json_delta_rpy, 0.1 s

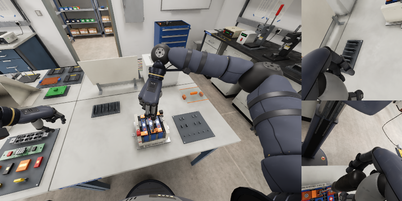R 406 -30 304, 0 0 -100, -91 42 0, 37, tips 16 20 124, 24 72 126, 6 73 125, -10 40 66, -21 39 60. L 390 401 242, 0 0 -100, -82 57 0, 19, tips 15 -23 125, 16 -70 125, 6 -43 74, -10 -40 66, -21 -39 59. Base. Camera 130 -3 673, 67 -4 -74, -5 -100 0

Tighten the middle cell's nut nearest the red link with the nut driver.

{"right": {"grip": 0.30, "thumb": {"thumb_x": -1.0, "thumb_y": 1.4, "thumb_z": 0.0}, "index": {"index_x": 0.0, "index_y": -3.2, "index_z": 0.0}, "middle": {"middle_x": 0.0, "middle_y": -2.6, "middle_z": 0.0}}, "left": {"grip": 0.19}}
